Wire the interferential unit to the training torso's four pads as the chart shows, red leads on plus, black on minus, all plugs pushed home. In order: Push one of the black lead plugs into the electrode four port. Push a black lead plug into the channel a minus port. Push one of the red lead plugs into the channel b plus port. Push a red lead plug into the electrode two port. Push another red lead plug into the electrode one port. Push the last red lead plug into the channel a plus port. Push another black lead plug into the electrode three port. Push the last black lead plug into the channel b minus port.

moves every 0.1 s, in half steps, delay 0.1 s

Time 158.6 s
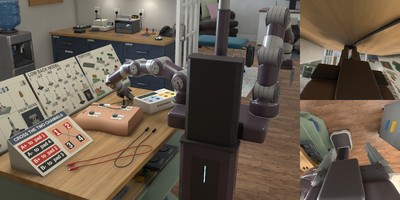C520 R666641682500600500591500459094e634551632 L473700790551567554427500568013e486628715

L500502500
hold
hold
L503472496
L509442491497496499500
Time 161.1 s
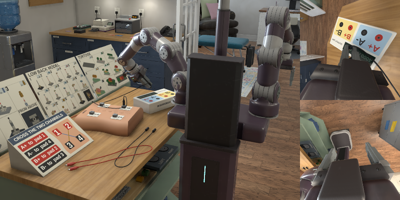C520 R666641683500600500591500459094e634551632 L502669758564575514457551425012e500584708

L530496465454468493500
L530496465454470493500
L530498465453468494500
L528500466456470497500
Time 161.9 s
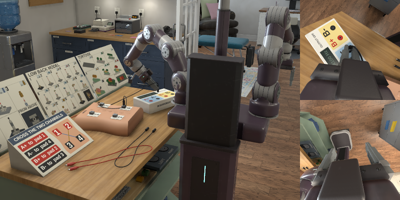C520 R666641683500600500591500459094e634551632 L512670746566575497495501400012e505580707

hold
L503500496
hold
L501498497
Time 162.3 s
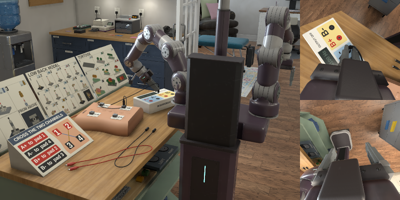C520 R666641683500600500591500459094e634551632 L513671746567574497495500400012e505580708

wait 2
L499506498
L499514498
L499522498
L499524498
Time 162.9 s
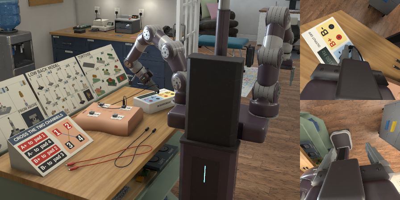C520 R666641683500600500591500459094e634551632 L512672746567574497495500400012e504581708

L499520498
L500514500
L500510500
L501508497
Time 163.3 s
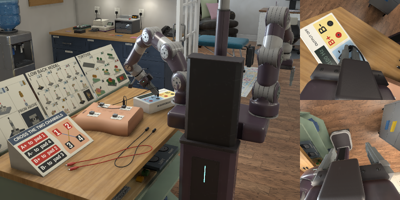C520 R666641683500600500591500459094e634551632 L512677746567574497495500400012e503584710

L501508497
L502508499
hold
hold
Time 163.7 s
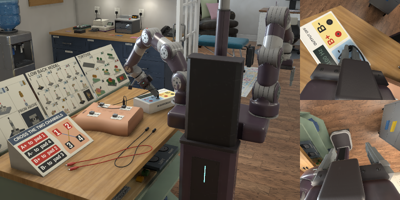C520 R666641683500600500591500460094e634550632 L512679746567574497495500400012e502585710

hold
L502510499
L502518499
L502522499
L502524499
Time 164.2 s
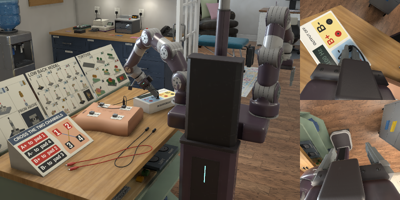C520 R666641682500600500591500460094e634550632 L512680746567574497495500400012e502586711

hold
hold
hold
L502506499
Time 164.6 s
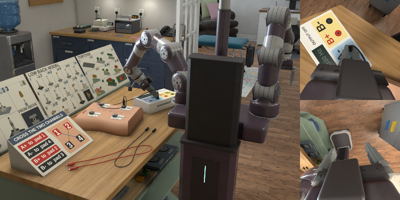C520 R667641682500600500591500459094e634550632 L512681746568573497495501400012e501587711

L502498499
L502496499
hold
L501496497
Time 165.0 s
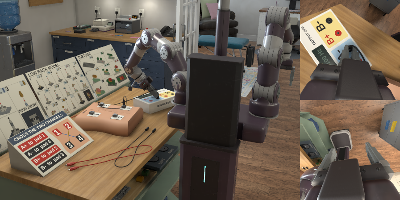C520 R666641683500600500591500460094e634551632 L512681746567575496495500400012e502586711

hold
hold
L501498497
L501500497500500500518
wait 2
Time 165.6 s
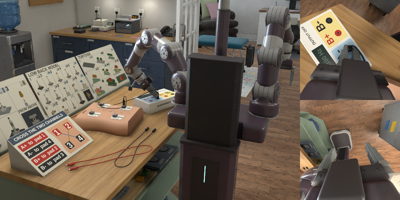C520 R666641683500600500591500459094e634550632 L512681746567575497495500400030e502586711

hold
L497496499
L479486499501500502500
L457474499500500504500
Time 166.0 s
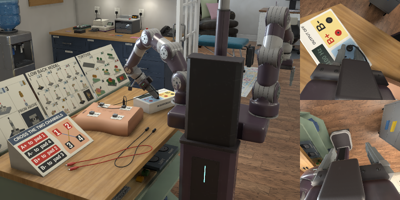C520 R666641683500600500591500459094e634551632 L511681746567575497495500400030e502586711

L437464499500498513500
L429460501501492520500
L449466500501480524500
L470478499498470528500
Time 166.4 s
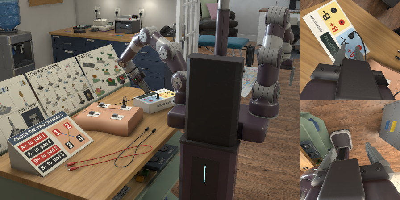C520 R666641683500600500591500460094e634551632 L498673747558581500500500400030e500583707

L483486497496464529500
L483486497496464529500
L486488498494468525500
L488490497494474521500
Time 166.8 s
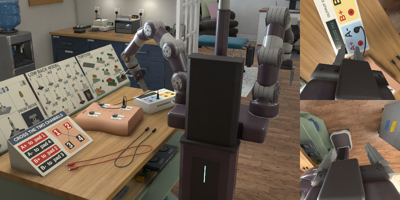C520 R666641683500600500591500459094e634551632 L493671746539592510525500403030e505574701

L490492498495482513500
L495492498497488508500
L499494498498494505500
hold
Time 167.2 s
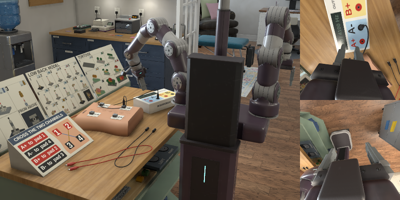C520 R666641683500600500591500460094e634551632 L492669746529595512537500407030e509570699

hold
hold
L500498500502500499500
L495498509504496500500
L486498522512492501500
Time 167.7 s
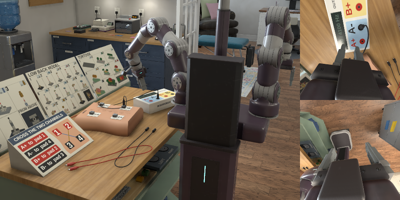C520 R666641683500600500591500459094e634551632 L492669747529595512537500407030e510570698

L476496538519486502500
L462492554526478503500
L444486567533470504500
L422480573539464508500
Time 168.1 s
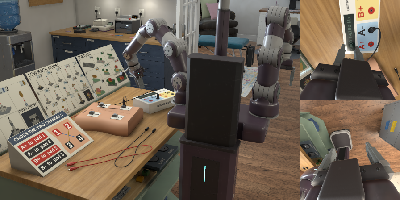C520 R666641683500600500591500459094e634551632 L487669755526593526547512412030e508571699

L397472572541456511500
L370466563543446515500
L347462546542438517500
L325462520538430519500e464520491
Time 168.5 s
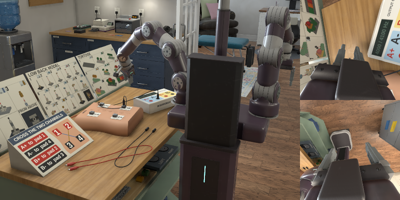C520 R666641683500600500591500459094e634551632 L466664771507582557569537438030e502575698

L313462486531424518500e464520491
L309472450526418516500e465524488
L316484414519414511500e466528485
L334498383511412504500e465528484
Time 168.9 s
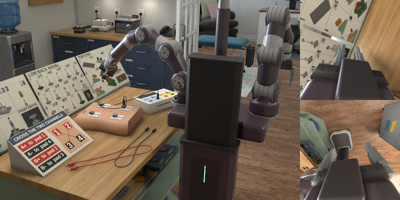C520 R666641683500600500591500460094e634550632 L427658770463566566583555491030e494580697

L359514362506412495500
L393534352504416485500e464532482
L425546354504422476500e466532481
L459556366504430467500e468532480
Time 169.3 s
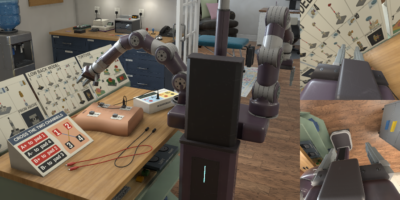C520 R666641683500600500591500459094e634550632 L397662743433565535574551544030e486586693

L486562384506438462500e470532479
L507562410508448461500e472532483
L521560439511458459500e473534486
L531554472513468458500e476536492
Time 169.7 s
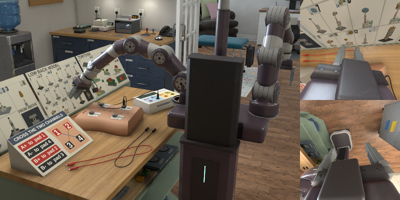C520 R666641683500600500591500459094e634551632 L392675719443582510557531576030e480592688

Re499500498 L538544504512480461500e480540501
L540534527512490465500e482538509
Re501496502 L538524537510496471500e488536512
L527512533507500479500
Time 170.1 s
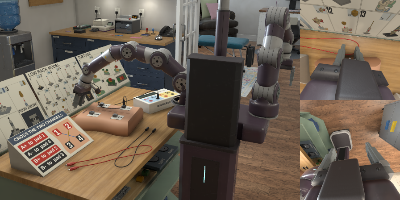C520 R666640683500600500591500459094e634551632 L399686718467594509549508587030e476600688

L518506523505502487500
L511502508
hold
L502498499
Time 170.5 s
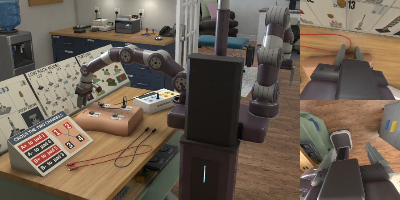C520 R666641683500600500591500460094e634550632 L403688723478597513549500587030e474603690

hold
L502498499500500500488
L500504500500498500500
L499510503499494498500
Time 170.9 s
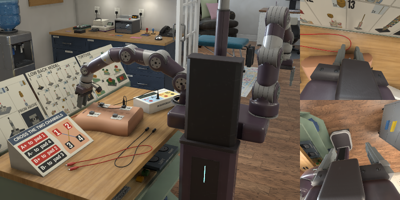C520 R666641683500600500591500459094e634550632 L403688723478597513549500587019e474603690

L498522505498492496500
L495534509498490496500
L495542507498490496500
L496542506499492498500
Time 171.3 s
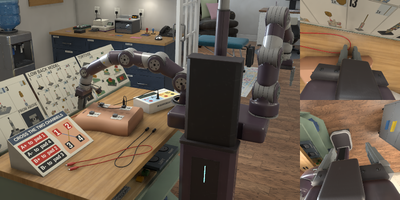C520 R666641683500600500591500459094e634550632 L403693724480597510544500590018e473610691

L499534503500494500500
L501524502
L500514500
L500510500
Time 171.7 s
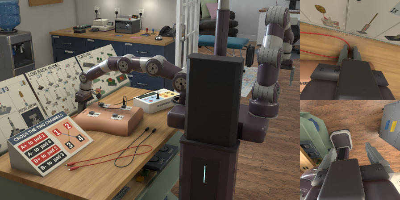C520 R666641683500600500591500459094e634550632 L402701725480598509540500591018e471617693

hold
L502500499500500500482
hold
hold
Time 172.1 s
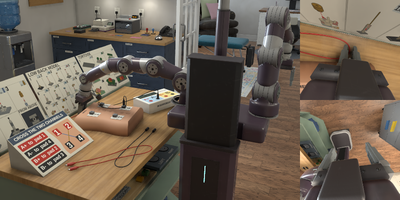C520 R666641683500600500591500459094e634550632 L402702725480598509540500591003e471618693

hold
L502472499501500502500
L502438499503500505500
L504402498504502509500
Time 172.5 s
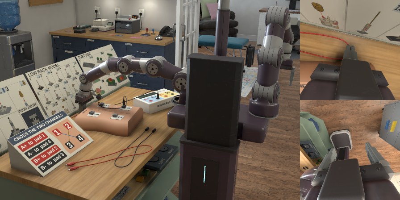C520 R666641683500600500591500460094e634550632 L402700725480598509540500591002e471617693

L505378497505502511500
L503362496506502513500
L501356497507504514500
L504362498507504514500
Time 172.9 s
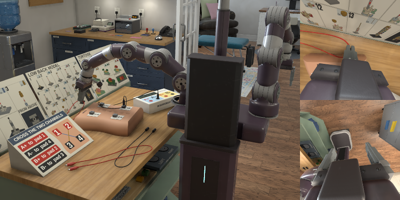C520 R666641683500600500591500459094e634550632 L402676725471595513542500591002e477597690

L502370499508504516500
L502380499506504517500
L502384499507502519500
L504392498508502516500
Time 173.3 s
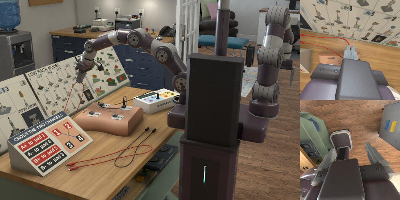C520 R666641683500600500591500459094e634550632 L402649725461590520544500590002e486581686

L502400499508500516500
L500410496505500515500
L498420492505498515500
L494430478504496513500
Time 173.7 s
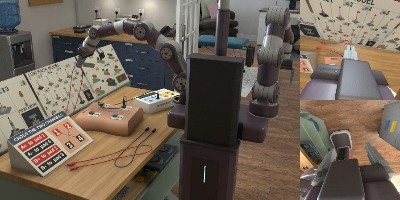C520 R666641683500600500591500459094e634550632 L402628725450583524545501589002e493572682

L488440461503494514500
L480450445500494513500
L475460434500492513500
L470466425501490515500
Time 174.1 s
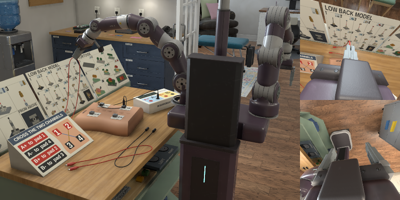C520 R666641683500600500591500460094e634550632 L399615718441577524541503591002e497567678

L470468419501488515500
L472454425499488516500
L477442434497490517500
L480428445498492519500
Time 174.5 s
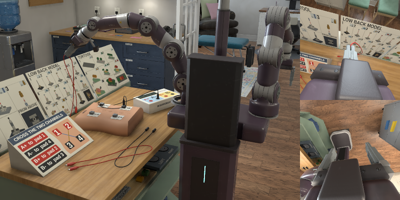C520 R666640683500600500591500459094e634550632 L392607702431570520534507594002e499565672

L484422454500492518500
L488420466500494518500
L493426477500496518500
L497444486502498517500
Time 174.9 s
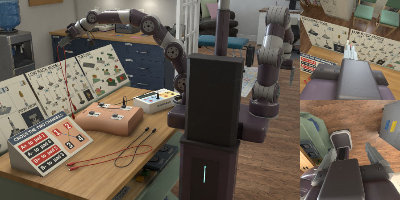C520 R666641683500600500591500459094e634550632 L387592692422561516528511595002e500563669

L500462491501500515500
L501478497
L502490499
hold
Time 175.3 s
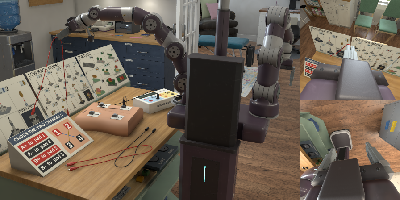C520 R666641683500600500591500460094e634550632 L386583690416553516526514596002e503562668

hold
hold
hold
L504498500
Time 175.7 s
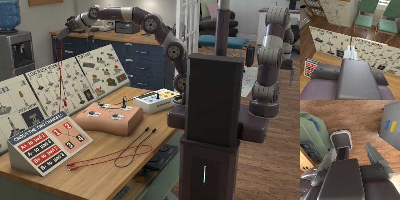C520 R666640683500600500591500460094e634550632 L386583690416553515526514596002e503562668

hold
hold
hold
hold
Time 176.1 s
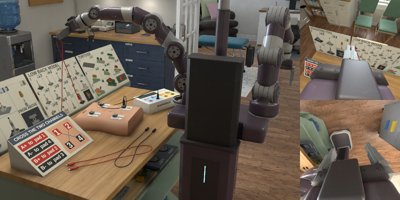C520 R666641683500600500591500459094e634550632 L386583690416553515526514596002e503562668

L506486504502502504500
L511476508501504506500
L519466517500506504500
L528464526499506503500
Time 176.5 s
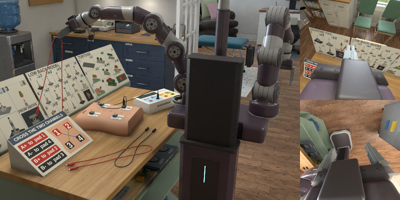C520 R666640683500600500591500459094e634550632 L387581691416551517527514595002e504561668

L536472538500508500500
L544484545501512497500
L554492556499516494500
L561496566498518492500
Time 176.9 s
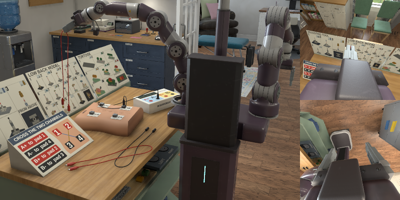C520 R666641683500600500591500459094e634550632 L394576698417551522533514593002e509558669

L571498577499520489500
L580500586501524488500
L588498595501528488500
L598498606499530489500
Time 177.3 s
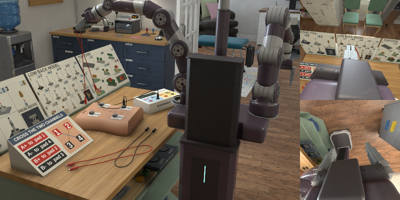C520 R666641683500600500591500459094e634550632 L408576714424556533547512588002e516556671

L604498614501532488500
L605498616502534490500
L606498617503536492500
L606500617505538493500
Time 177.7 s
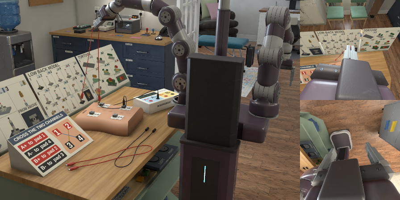C520 R666641683500600500591500460094e634550632 L430575737437561548565508575002e524554673

L606498617505538493500
L606498617506536495500
L605498616508534498500
L601498611511532499500
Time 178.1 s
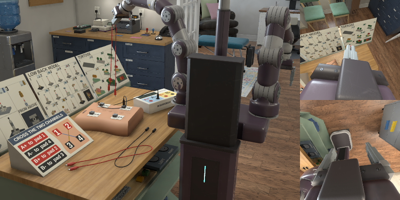C520 R666641683500600500591500460094e634550632 L452575762454562564582504556002e526554677

L594498601511528499500
L585498592511526499500
L576498583508524498500
L567498574507522497500
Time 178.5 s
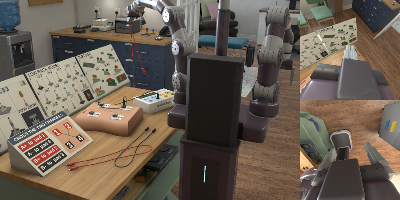C520 R666641683500600500591500460094e634550632 L472576784468557575592500539002e528555683

L557514561503520496500
L548532552498518496500
L538554542495514494500
L529572533490512494500
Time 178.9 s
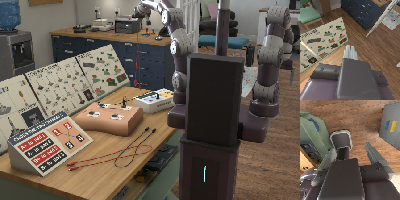C520 R666641683500600500591500460094e634550632 L485579798480557580597498526002e527558691

L519586522486508494500
L509594509481502494500
L488596488479498493500
L462598467474494493500
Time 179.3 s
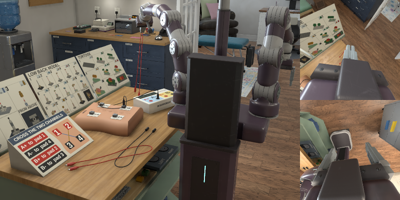C520 R666641683500600500591500459094e634550632 L489597804487566574598496521002e525562697

L434598447474490493500
L419596435474488493500
L416596432474486493500
L416598432476484492500
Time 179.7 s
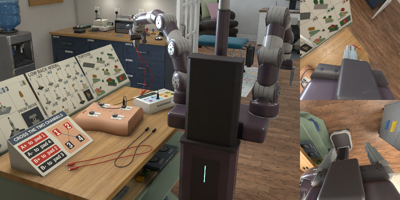C520 R666641683500600500591500459094e634550632 L477619794488579560596494527002e519566700

L416596432479482493500
L418594433482482495500
L419596435485482496500
L421596438487482495500
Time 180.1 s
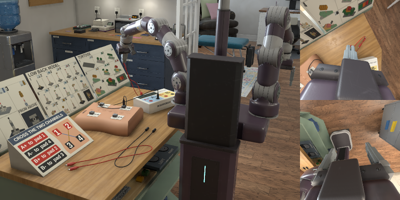C520 R666641683500600500591500459094e634550632 L459640780487588545592494539002e509572701

L424596439488482497500
L424594439491482500500
L425590441494482501500
L424588439495482503500
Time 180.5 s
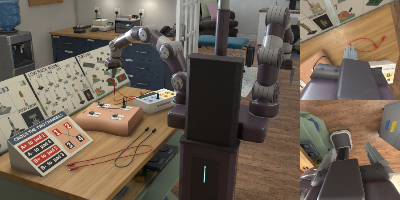C520 R666641683500600500591500460094e634550632 L442661768484592536586495551002e498582702

L423586442495484504500
L423584442498484505500
L429574446499486507500
L435564449499486507500
